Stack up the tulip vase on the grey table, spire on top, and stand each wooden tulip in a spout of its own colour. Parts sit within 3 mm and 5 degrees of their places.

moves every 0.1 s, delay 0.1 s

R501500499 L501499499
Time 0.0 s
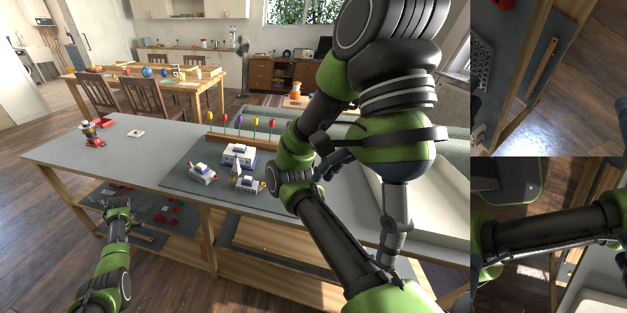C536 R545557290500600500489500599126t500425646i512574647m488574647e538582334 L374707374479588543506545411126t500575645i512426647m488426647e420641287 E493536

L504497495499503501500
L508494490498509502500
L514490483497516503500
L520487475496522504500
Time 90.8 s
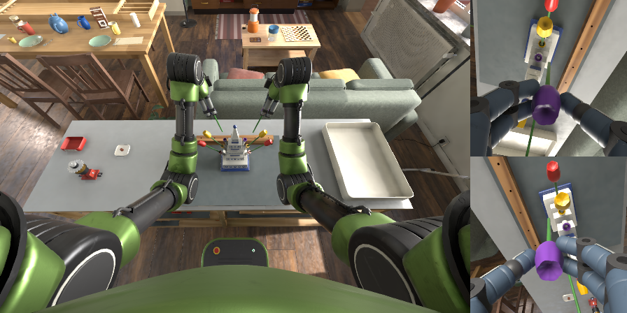C560 R530633373474597501483496402018t500481645i512516646m488516646e550639294 L478630370525597501481504598017t500517645i512483646m488482646e457638294 E500560

R485502483 L501514488
R492503491499499501500
hold
L501501498
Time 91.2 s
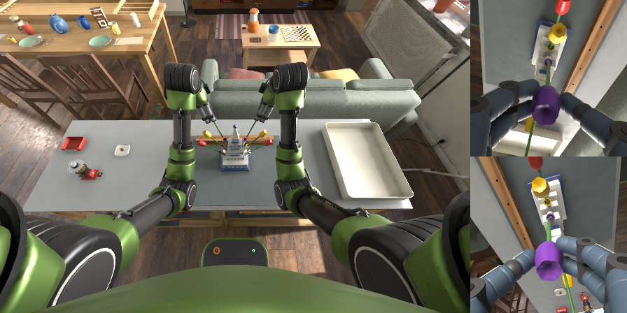C560 R526634368472596500484496401018t500481645i512516646m488516646e549641291 L479634368526597499483505598017t500517645i512483646m488482646e456641291 E500560

hold
hold
R498503497 L501501499500500499500
R496507497500500501500 L501504500499500498500
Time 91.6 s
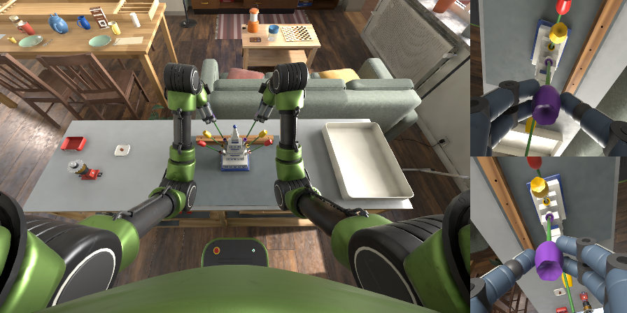C560 R526634368472596500484495401018t500481645i512516646m488516646e549641291 L479634367526596499483505598017t500517645i512483646m488482646e456641291 E500560

R495512497 L502506500
R495514498 L502507500499500498500
R495516498 L503509500
R495518498 L504512499
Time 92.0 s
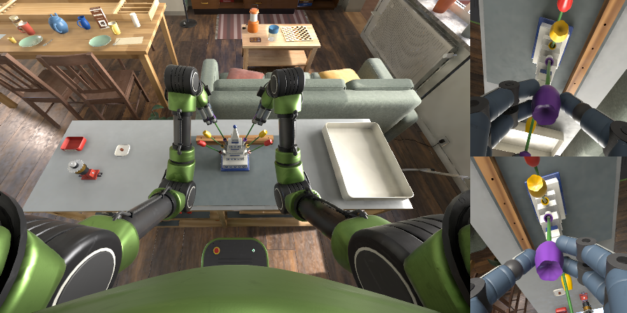C560 R524638368472596500484495401018t500481645i512516646m488516646e549642288 L480637368529596498483507598017t500517645i512483646m488482646e456641290 E500560

R495518498 L505515499
R497517499500500501500 L505517499
R499513499500500503500 L504518499
R501510499 L503517499500500499500
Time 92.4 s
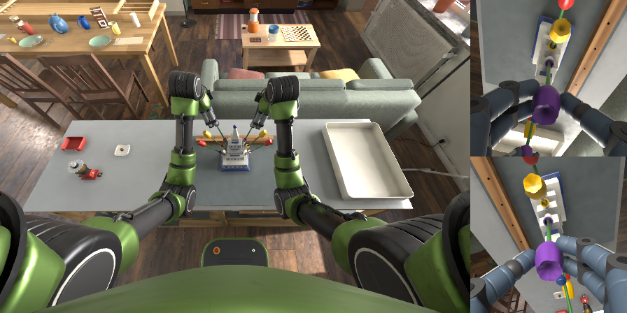C560 R523644368471596499485495401018t500481645i512516646m488516646e549644284 L481642368529596498483507598017t500517645i512483646m488482646e456643287 E500560

R501506499501500503500 L501514499500500497500
L499510499
L498506498
R500499498500500500500
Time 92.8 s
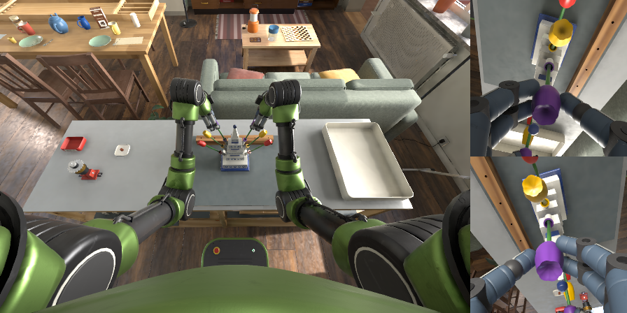C560 R523646368468595500485495401018t500481645i512516646m488516646e550645283 L481646368531595498483508598017t500517645i512483646m488482646e455645284 E500560

L500500499500500499500
hold
hold
hold
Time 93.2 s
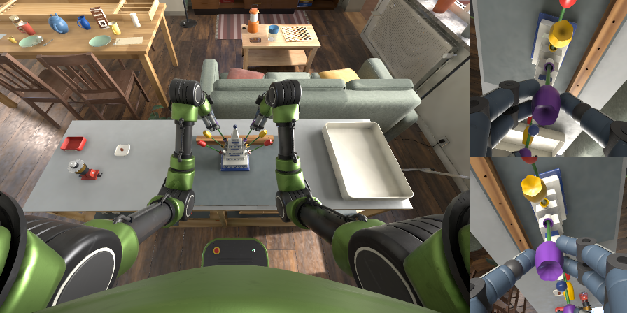C560 R523646368468595500485495401018t500481645i512516646m488516646e550645283 L481646368532595498483508598017t500517645i512483646m488482646e455645284 E500560

R500499499t500506498i500495498m500494498 Lt500494498i500506498m500506498
R500498499t500501500i500499500m500499500 L499499498t500499500i500500501m500501500
R501497499t500498500i500502500m500502500 L499498499t500502500i500498500m500498500
R501497499t500497500i500503500m500503500 L499497499t500502500i500497500m500497500
R502495499t500496500i500504500m500504500 L499495499t500504500i500496500m500496500
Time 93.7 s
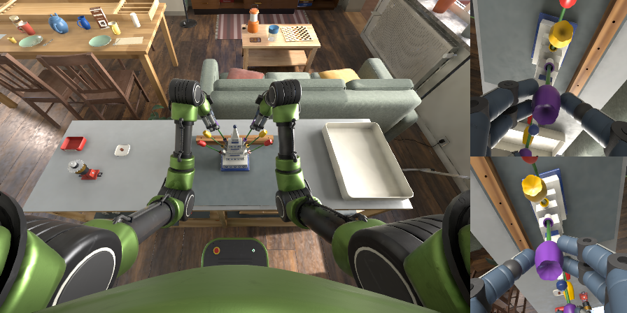C560 R523645368468595500485495401022t500479645i512518647m488518647e550645283 L481646368532595498483508598022t500520645i512481647m488480647e454645284 E500560

R502493499t500492500i500510500m500509500 L498492499t500508500i500491500m500492500
R505486499t500484500i500517500m500516500 L495485499t500516500i500484500m500485500
R509479499t500479500i500522500m500522500 L490479498t500521500i500479500m500480500
R518475499t500485500 L482476498t500517500
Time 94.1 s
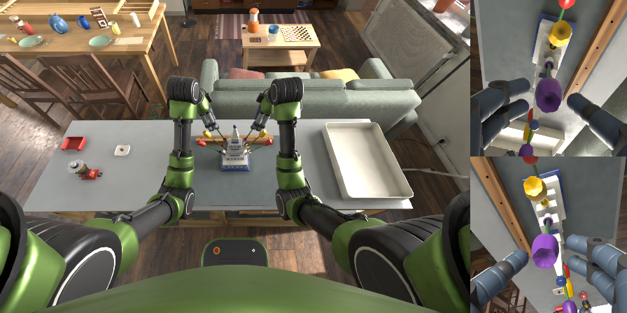C560 R525642368468595500485495401050t500465645i512532647m488532647e550644285 L480642368532595498483508598049t500533645i512467647m488468647e454643286 E500560

R528477499t500491500 L472477498
R540483499 L460483499m500495500
R549489499i500502500 L450490499
R552496498 L448496498t500501500
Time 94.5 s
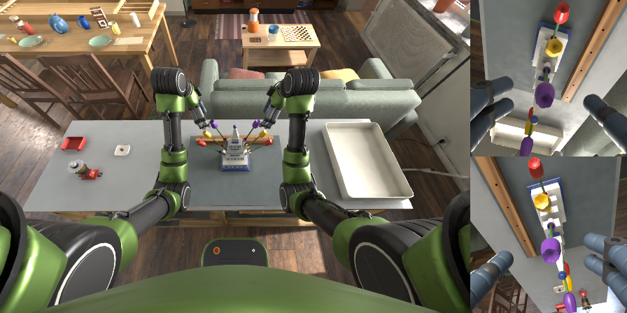C560 R536635368468595500485495401069t500456645i512542647m488543647e555642289 L468636368532595498483508598069t500543645i512458647m488458647e449642290 E500560

R550500499 L451499498
R541502499 L460501498
R531502499 L469502498
R518501499 L482501499
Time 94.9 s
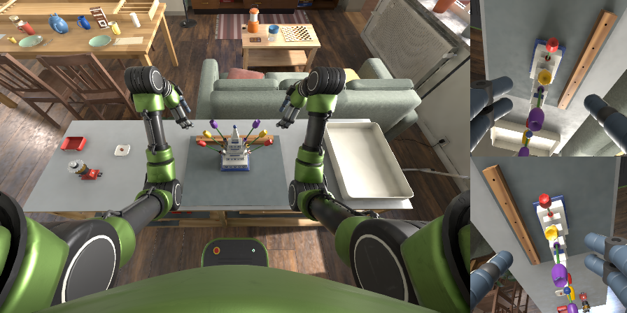C560 R551636368468595500485495401070t500456645i512542647m488543647e561642289 L453636368532595498483508598069t500544645i512457647m488457647e443642289 E500560

L491500499
hold
hold
R500499498
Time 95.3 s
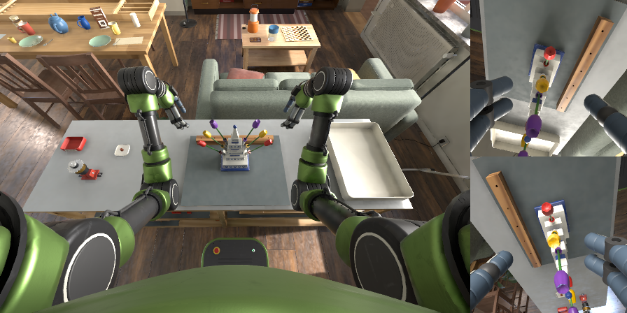C560 R553636368468595500485495401070t500456645i512542647m488543647e562642289 L451636368532595498483508598069t500544645i512457647m488457647e442642289 E500560

hold
hold
hold
hold
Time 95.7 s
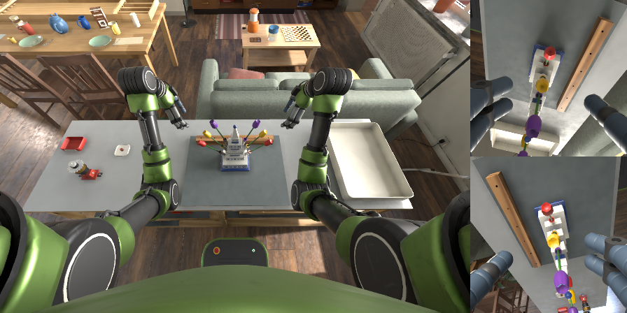C560 R553636368468595500485495401070t500456645i512542647m488543647e562642289 L451636368532595498483508598069t500544645i512457647m488457647e442642289 E500560

hold
hold
hold
hold
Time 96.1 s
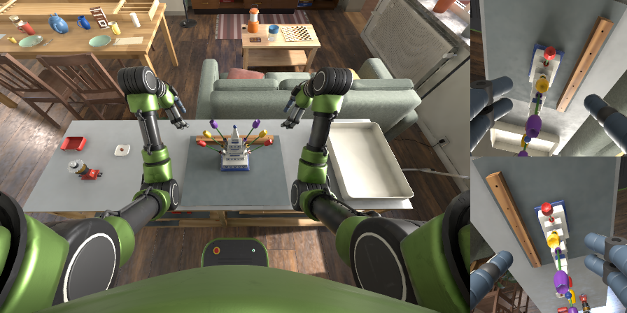C560 R553636368468595500485495401070t500456645i512542647m488543647e562642289 L451636368532595498483508598069t500544645i512457647m488457647e442642289 E500560

done
